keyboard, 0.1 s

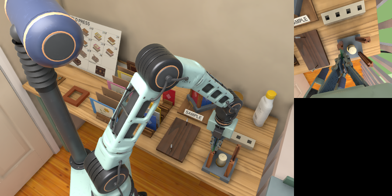R 260 890 538, 1 100 0, 86 -1 -52, 3. Base. Camera 1846, -2 73 68, 100 3 0

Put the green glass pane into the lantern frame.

> x2
